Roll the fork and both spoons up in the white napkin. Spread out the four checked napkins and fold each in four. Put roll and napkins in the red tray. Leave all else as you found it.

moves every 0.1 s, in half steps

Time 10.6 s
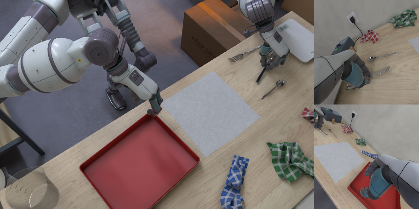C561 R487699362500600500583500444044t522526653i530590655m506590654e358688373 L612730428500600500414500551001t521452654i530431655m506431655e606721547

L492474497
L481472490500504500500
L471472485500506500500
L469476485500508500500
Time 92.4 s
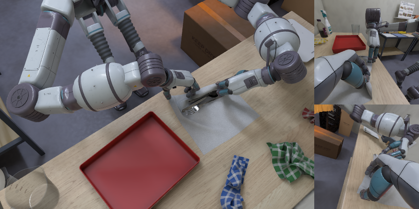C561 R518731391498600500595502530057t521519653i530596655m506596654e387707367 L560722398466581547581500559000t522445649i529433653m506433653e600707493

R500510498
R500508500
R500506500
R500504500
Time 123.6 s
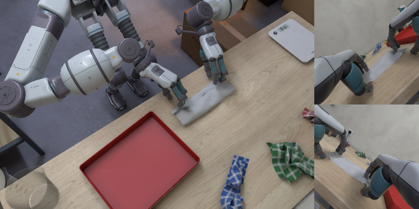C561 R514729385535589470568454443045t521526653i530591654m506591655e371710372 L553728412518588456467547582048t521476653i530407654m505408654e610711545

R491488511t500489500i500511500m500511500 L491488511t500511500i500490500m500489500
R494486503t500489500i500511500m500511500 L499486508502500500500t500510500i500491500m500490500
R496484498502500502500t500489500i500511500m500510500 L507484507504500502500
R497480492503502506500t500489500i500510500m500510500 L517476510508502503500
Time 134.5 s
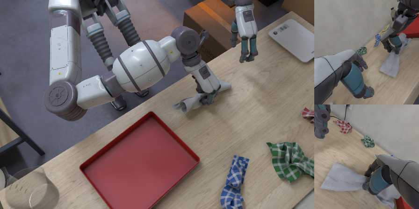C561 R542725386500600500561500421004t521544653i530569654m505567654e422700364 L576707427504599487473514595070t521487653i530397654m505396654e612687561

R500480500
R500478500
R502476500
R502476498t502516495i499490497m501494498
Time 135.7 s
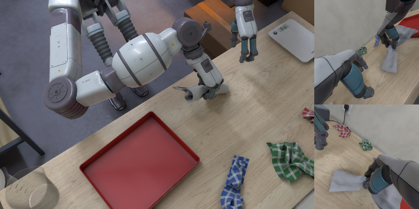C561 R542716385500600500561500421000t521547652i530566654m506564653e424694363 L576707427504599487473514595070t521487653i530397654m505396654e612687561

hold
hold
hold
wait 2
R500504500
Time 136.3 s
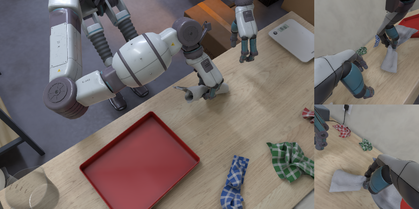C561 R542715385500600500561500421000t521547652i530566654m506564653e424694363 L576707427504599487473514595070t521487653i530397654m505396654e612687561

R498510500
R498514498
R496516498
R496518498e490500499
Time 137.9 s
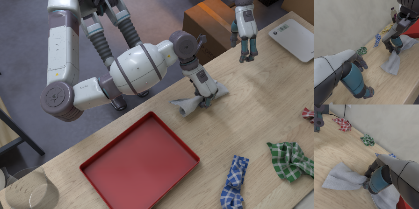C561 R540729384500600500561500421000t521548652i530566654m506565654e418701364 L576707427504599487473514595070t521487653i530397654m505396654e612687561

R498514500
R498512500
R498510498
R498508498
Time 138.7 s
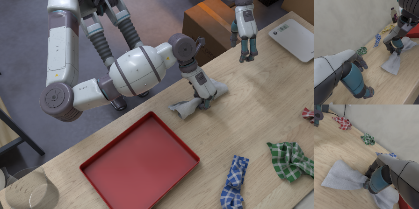C561 R539731383500600500561500421000t520548652i530566654m506565654e417703364 L576707427504599487473514595070t521487653i530397654m505396654e612687561

Rm500495498
hold
R500500500
hold
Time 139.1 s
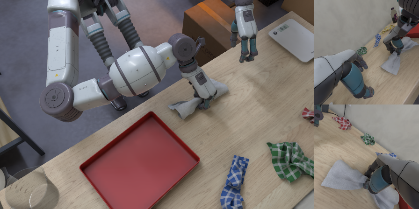C561 R539731383500600500561500421000t521548652i531566654m506564654e417702364 L576707427504599487473514595070t521487653i530397654m505396654e612687561

hold
hold
R500500500
hold
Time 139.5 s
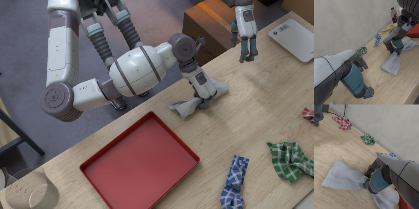C561 R539731383500600500561500421000t521548652i531566654m506564654e418702364 L576707427504599487473514595070t521487653i530397654m505396654e612687561

hold
hold
hold
Rt502511496i499494497m500499498
Rt501497499i500506500m500510500
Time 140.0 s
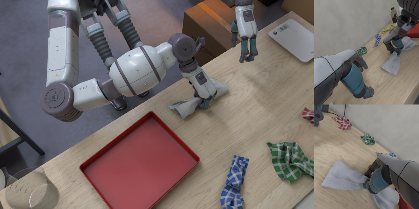C561 R539731383500600500561500421000t521548652i530567654m506565654e418702364 L576707427504599487473514595070t521487653i530397654m505396654e612687561

Rt501483501i500517501m500519501
Rt500479502i500515501m500516501
Rt500483502i499516501m500515501
Rm500508500
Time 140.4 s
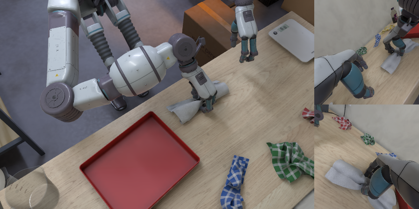C561 R539731383500600500561500421033t521530653i530583655m506583655e418702364 L576707427504599487473514595070t521487653i530397654m505396654e612687561

Rt500498500
hold
hold
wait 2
R500496500t500499500i500501500m500501500
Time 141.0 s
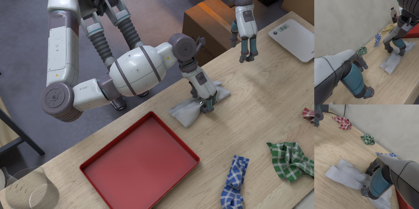C561 R539731383500600500561500421040t521528653i529588655m506588655e418702364 L576707427504599487473514595070t521487653i530397654m505396654e612687561

R500490500t500495500i500504500m500505500
R498482500t500492500i500508500m500508500
R498476500t500491500i500508500m500509500
R498474500
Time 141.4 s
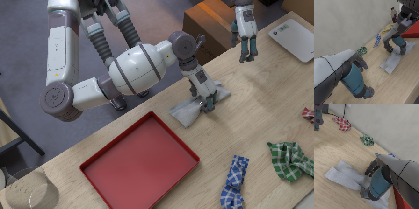C561 R539728383500600500561500421055t521521653i530596655m506596655e418701364 L576707427504599487473514595070t521487653i530397654m505396654e612687561

R498476500
R494476495
R489478491500498500500
R477478484500496500500
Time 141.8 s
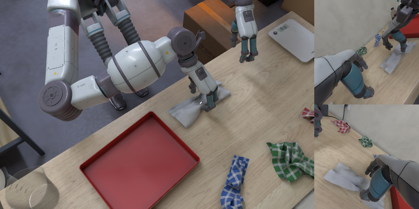C561 R538723383500600499562500421060t521518653i530598655m506599655e417699363 L576707427504599487473514595070t521487653i530397654m505396654e612687561

R470480479502494500500e462484496
R462478474502492500500
R457478470500492500500
R453480467500492500500
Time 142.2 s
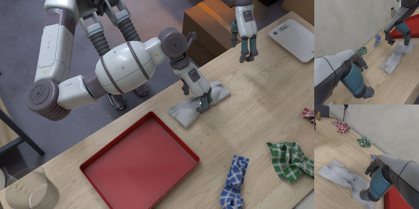C561 R530718377500600500565500424060t521518653i530598655m506599655e407696363 L576707427504599487473514595070t521487653i530397654m505396654e612687561

R453482467500490500500
R453482465500490500500
R453484465502490500500e437486504
R455486468502492500500
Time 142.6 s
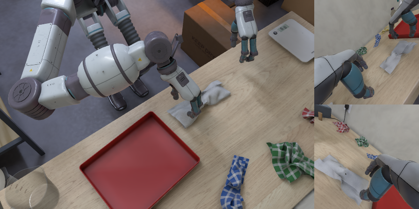C561 R520715370500600500571500429060t521518653i530598655m506599655e394694363 L576707427504599487473514595070t521487653i530397654m505396654e612687561

R461488470500494500500
R468490477500494500500
R474494481500494500500
R485498489
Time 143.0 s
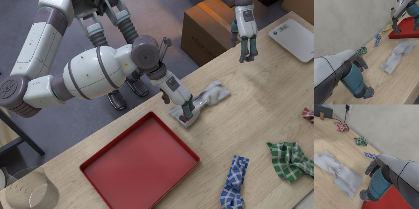C561 R513713365500600500574500433060t521518653i530598655m506599655e385693365 L576707427504599487473514595070t521487653i530397654m505396654e612687561

hold
R500500500
hold
Ri500501500 L498500498t500496500i500502500m501502500
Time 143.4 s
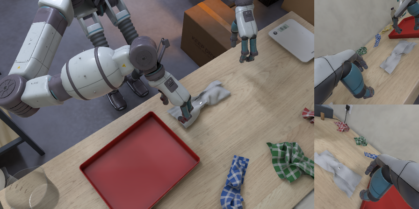C561 R512713365500600500574500433060t521518653i530598655m506599655e384693365 L576707427504599487473514595070t521487653i530397654m505396654e612687561

R506500503502498500500t500499500 L493504487502500502500t500493500i500506500m501505500
R512502505i500501500 L488508477504498502500i500509500m500508500
R516506505502496498500 L483510464504498504500t500495500i500505500m500505500
R520508506504496498500 L480510458504498504500t500497500i500505500m500505500
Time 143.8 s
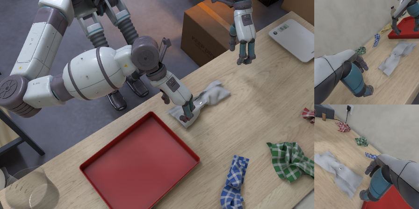C561 R514713366500600501575501434061t521517653i530599655m506599655e386694365 L574708422502599489472512595056t521481653i530405654m506403654e613688555

R519506508504496498500 L476512454505500507500t500497500m500504500
R521506510504496498500 L474514451507500507500t500497500
R523508510504494498500 L473516449507498507500i500502500m500501500
R525510510504494496500e514504497 L473518447505498507500t501491499i500506499m500503499e496504431
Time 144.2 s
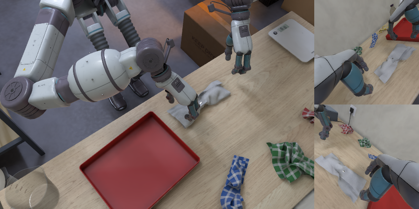C561 R519714368501600504578502437061t521517653i530599655m506599655e389696364 L568711412497600494471505595050t521477653i530408654m506407654e613691540

R525510510504496496500 L473518447505498507500t500499500i500501500m500501500
R521510510502496498500 L475518449506498505500t500496500i500502500m500502500
R521512510502496498500 L476518454504498504500t499503501i500497501m500499501
R521512510502496498500 L478518456502500504500
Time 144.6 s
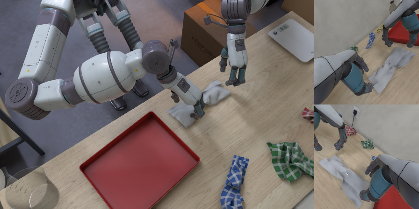C561 R524717370502600507580502440061t521517653i530599655m506599655e393697364 L562715402493600498469500595044t522473653i530410654m506409654e612692526

R519512510502496498500 L479516462502500502500m500499500
R515512507502498498500 L483516468502500502500
R514514505 L486518475
R514512505 L490520479
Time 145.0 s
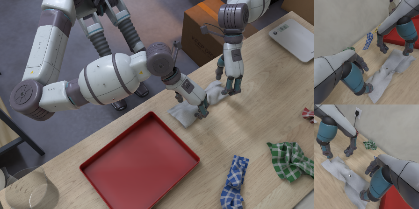C561 R527719372503600508581502441061t521517653i530599655m506599655e396699364 L558718395491600499469498595047t521476654i530408655m506408654e610695518

R511514507 L492520481
R511516507 L490520483e495504485
R510516505 L491520485
R508514503 L493516487
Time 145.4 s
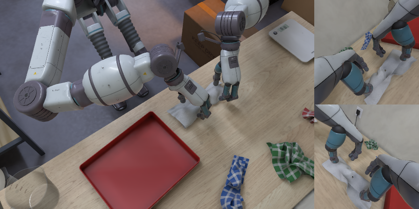C561 R530722373503600508581502441061t521517653i530599655m506599655e398700364 L557722392491600499469498595047t521476654i530408655m506408654e609696515

R506512503 L495516491
R504510502 L497510494
R502506502 L498506496
hold
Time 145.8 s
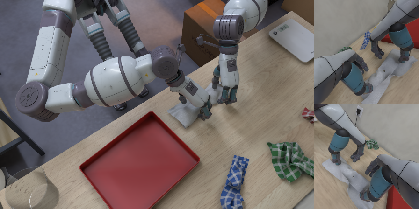C561 R531725373503600508581502441061t521517653i530599655m506599655e398702364 L556725390491600499469498595047t521476654i530408655m506408654e609697514

hold
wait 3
R500502500 L500502500
R500504500 L500504500
R500506500 L500508500
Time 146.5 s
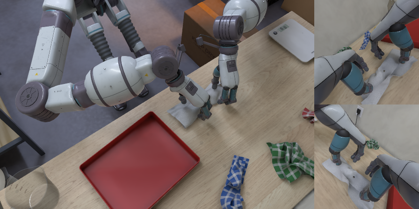C561 R531725373503600508581502441061t521517653i530599655m506599655e398702364 L556725390491600499469498595047t521476654i530408655m506408654e609698514

R500508500 L500510500
R500512500 L500510502
R500512498 L500510502
R500512498 L500512500
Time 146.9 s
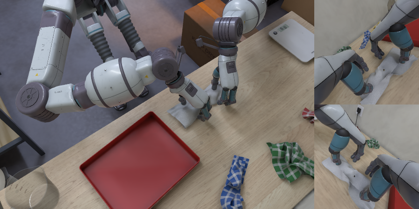C561 R531727373503600508581502441061t521517653i530599655m506599655e398703364 L556727390491600499469498595047t521476654i530408655m506408654e609699514

R500512500 L500514500
R500512502 L500512500
R500512500 L500510500
R500512500 L498510500
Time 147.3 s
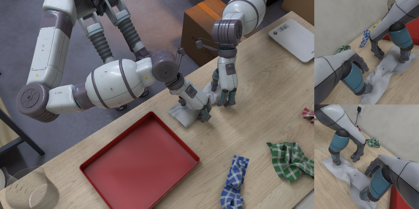C561 R531730373503600508581502441061t521517653i530599655m506599655e398704365 L556730390491600499469498595047t521476654i530408655m506408654e609700515

R500512500 L500512500
R500510500e496498500 L500514500
R500508498 L500512500t500500499
R500496498 L500498500
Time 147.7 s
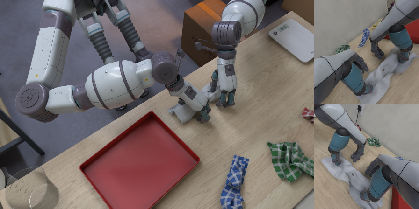C561 R531731373503600508581502441061t521517653i530599655m506599655e397704365 L555731390491600499469498595049t521477654i530408655m506408654e608701515

hold
hold
hold
hold
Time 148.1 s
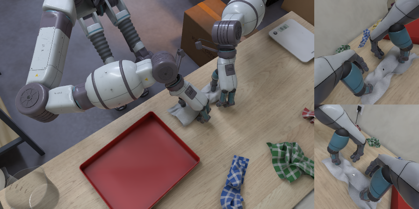C561 R531731373503600508581502441061t521517653i530599655m506599655e397704365 L556731390491600499469498595048t521476653i530408655m506408654e608701515

Lt500500501
Lt500501501i500499500m500499500
Lt500505501i500496500m500496500
L500498502t500508500i500493500m500493500
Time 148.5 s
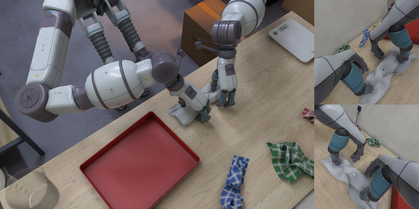C561 R531731373503600508581502441061t521517653i530599655m506599655e397704365 L556731390491600499469498595050t521477654i530407655m506406654e608701515

L498498504t500509500
R500502502 L497498506t500505500
L497500508t500501500
L497500508
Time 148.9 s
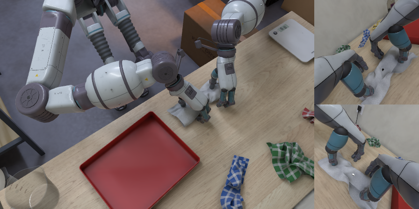C561 R531731373503600508581502441061t521517653i530599655m506599655e397704365 L555730391491600499469498595063t522485654i530401655m506401654e609701515

L497500506
L497500506
R500502500 L499500506t499500499
R500502502 L499502508
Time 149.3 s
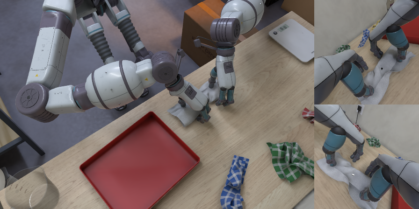C561 R531731373503600508581502441061t521517653i530599655m506599655e397704365 L554730392491600499469498595062t522484653i530401655m506401654e609701516

R500502502 L499504506
R498502500 L499506506
R498504500 L500506504
L500508502
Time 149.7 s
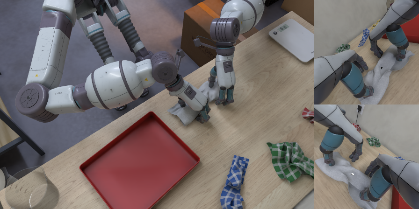C561 R530732374503600508581502441061t521517653i530599655m506599655e397705365 L554731394491600499469498595062t521483653i530401655m506401654e609701517

R500502500 L500508500t500500501
R500502500 L500508500
hold
R500502500 Lt499500500
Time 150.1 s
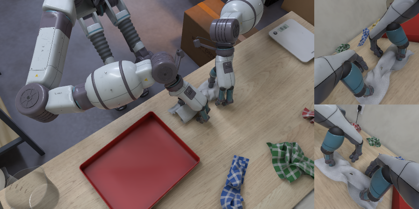C561 R530732374503600508581502441061t521517653i530599655m506599655e397705365 L554732394491600499469498595062t522483653i530401655m506401654e609702517

hold
hold
R500500500
Lt499501500
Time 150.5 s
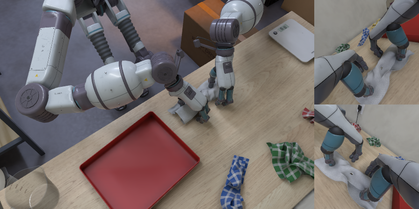C561 R530732374503600508581502441061t521517653i530599655m506599655e396705365 L554732394491600499469498595061t521483653i530401655m506401654e609702517

hold
R500500500
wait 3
R500500500t500501500i500499500m500499500 Lt499500500i500501500m500501500
R498500502t500505500i500496500m500496500 L500502502t500496500i500504500m500504500
Ri500494500m500495500 L498502504t500495500i500505500m500505500
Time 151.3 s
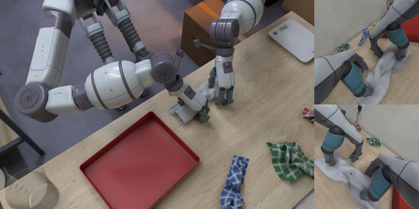C561 R530732374503600508581502441060t521518653i530598655m506598655e396705365 L554732394491600499469498595061t521483653i530402655m506401654e609702517

R498500502t500505500i500494500m500495500 L498502504i500505500m500505500
R496500504t500504500i500494500m500495500 L498502504t500496500i500506500m500505500
Rt500504500i500494500m500495500 L500502504t500496500i500506500m500505500
R496500504t500504500i500494500m500495500 L499502506t500496500i500506500m500505500
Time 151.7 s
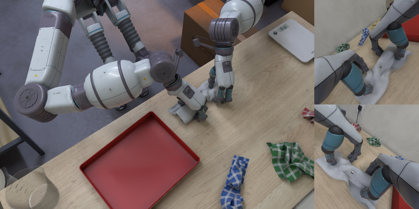C561 R529732375503600508581502441046t521524653i529589655m506591655e396705365 L554732395491600499469498595047t521477653i530410655m506409654e609702518

R496500504t500504500i500494500m500495500 L497502506t500496500i500506500m500505500
Rt500504500i500493500m500495500 L498502504t500496500i500506500m500505500
R498500502t500504500i500493500m500495500 L498502504t500496500i500506500m500505500
R498502502t500505500i500493500m500495500 Lt500496500i500506500m500505500
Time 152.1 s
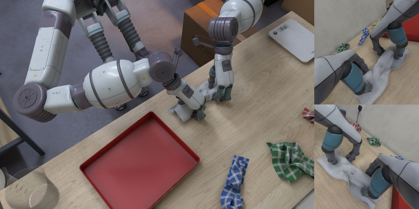C561 R529732375503600508581502441035t522528653i529582655m506585655e395705365 L554732396491600499469498595037t521473653i530416655m506414654e609702519

R498502502t500505500i500493500m500495500 L500500502t500496500i500506500m500505500
Rt500505500i500493500m500495500 Lt500496500i500506500m500505500
Rt500505500i500493500m500495500 Lt500496500i500507500m500505500
R500500500t500505500i500492499m500495500 Lt500495500i500507499m500505500
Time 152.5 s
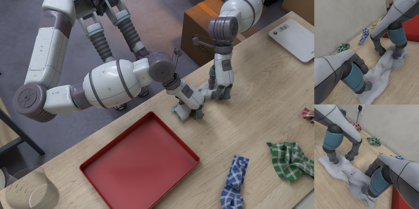C561 R528732375503600508581502441021t522534654i529573655m506578655e395705365 L554732396491600499469498595025t522468653i530424655m506421655e609702519

Rt499506500i500492499m500495500 Lt500495500i500502499m500505500
Rt499506500i500492500m500495500 Lt500494500m500505500
Rt499507499i500494499m500495499 Lt499493500m500505500
Rt499503499i500497498m500494500 Lt499493500m500505500
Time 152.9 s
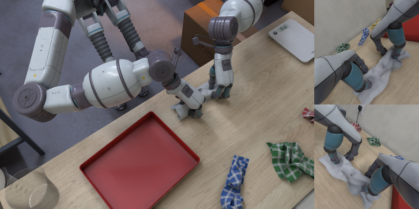C561 R528732375503600508581502441014t522537654i530570657m506572654e395705365 L553732396491600499469498595019t522465654i530424655m506427655e609702519

Rm500495500 Lt499498499m500506500
Rm500495500 L500504500m500507499
Rm500495500 Lt500492498i500503499m500503498
Rm500495500 Lt500487498i500505499m500503498
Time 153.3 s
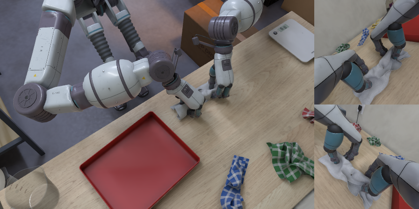C561 R528732375503600508581502441010t522537654i530570655m506565655e395705365 L553731396491600499469498595017t522465654i530426654m506429656e609702519

Rt499503499m500500499 Lt500484497i500506498m500503497
Rt500508498i500495498m500500499
Rt500511498i500492498m500499499
Rt501513497i500491497
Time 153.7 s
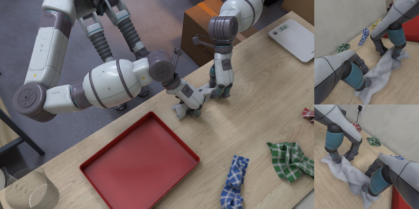C561 R528732376503600508581502441008t522538653i530570655m506563654e395705365 L553731396491600499469498595013t522460654i530425654m505429654e609702519

hold
Ri500492497m500498499
Rt500509498
hold
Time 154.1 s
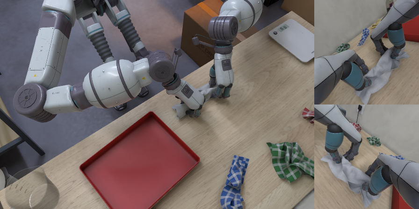C561 R528732375503600508581502441002t523542653i530568655m506562653e395705365 L553732396491600499469498595011t523459653i530426654m505430654e609702519

hold
hold
hold
hold
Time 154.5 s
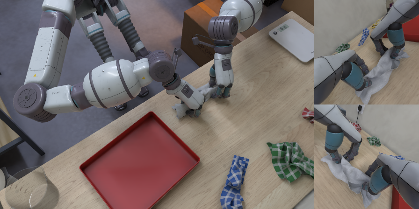C561 R528732375503600508581502441002t523543653i530568655m506562653e395705365 L553732396491600499469498595012t523460654i530425654m505430654e609702519

hold
Ri499492498
hold
Rt499509497
Ri500492497m501498500
hold
Rm500498500
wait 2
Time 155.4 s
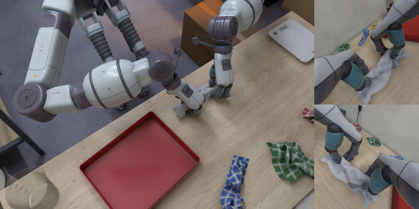C561 R528732375503600508581502441001t523543653i530567655m506561654e395705365 L553732396491600499469498595012t523460654i530425654m505430654e609702519

hold
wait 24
R500498500t500513496i499490496m501497498 Lt500486496i500509498m501504499
R500496500t500514496i499489496 L500502500t500485495
R500494500 L500498500i500509497m500505498
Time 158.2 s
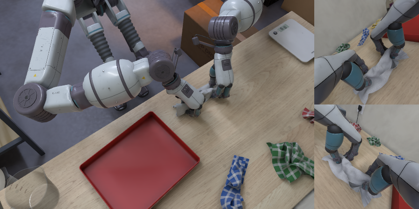C561 R528732376503600508581502441000t523544653i530566654m506561653e395705365 L553732396491600499469498595009t523457653i530426655m506430654e609702519

R500494500 L500494500t500487496i499509497m500505498
R500492500 L500492500
R500490500 L500492500
R500490500 L500490500
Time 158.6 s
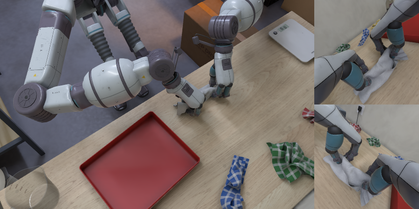C561 R528730376503600508581502441000t523544653i530566655m506561654e395704365 L553730396491600499469498595008t523457653i529426655m506430654e609701519

R500490500 L500490500
R500490500 L500490500
R500490500 L500490500
R500490500 L500488500
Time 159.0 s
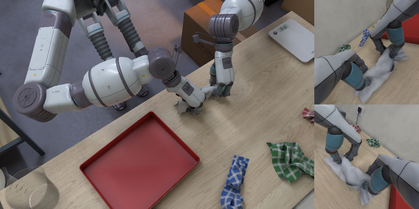C561 R528728375503600508581502441000t523544653i530566655m506561654e396703365 L553729396491600499469498595008t523457653i529426655m506430654e609701518

R500488500 L502486500
R500486498 L502486498
R500484498 L502486498e500488496
R502484496 L502484496e502488498
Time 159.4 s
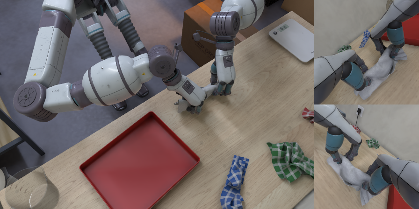C561 R528726375503600508581502441000t523544653i530566655m506561654e396702364 L554726396491600499469498595008t523457653i529426655m506430654e610699518

R502482496 L502482496e502488498
R502484496 L502484496
R502486498 L504486496
R502490498 L502490496
